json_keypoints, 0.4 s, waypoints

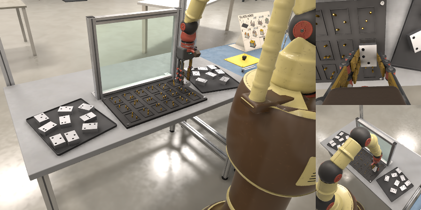R 531 170 78, -2 -1 -100, 27 -96 0, 41. Base. Camera -526 680 648, 80 -28 -54, -31 -95 4
{"arm": {"points": [532.8, 171.1, 198.4, 522.3, 199.8, 78.4, 538.7, 140.8, 78.4]}, "base": [0.0, 0.0, 0.000]}

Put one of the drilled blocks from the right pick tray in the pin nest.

{"arm": {"points": [533.0, 171.6, 180.2, 524.3, 196.5, 60.4, 537.8, 146.9, 60.1]}, "base": [0.6, -0.2, 0.000]}
